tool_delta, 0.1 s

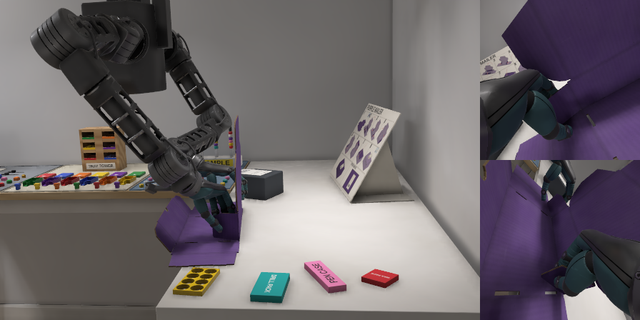R -66 387 1299, 33 94 -1, 48 -16 86, 0, tips 11 35 122, 21 45 124, 6 48 125, -13 49 122. L -40 382 1543, 37 91 -18, -92 38 7, 44, tips 15 -17 125, 21 -76 126, 4 -76 125, -13 -77 122. Base. Camera 422, -1 17 99, 100 5 0

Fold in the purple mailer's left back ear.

R501498504500500500500t508527488i496482490m499493496r502494496 L531511502505505498499t500500500i500500500r500500500 B500500500
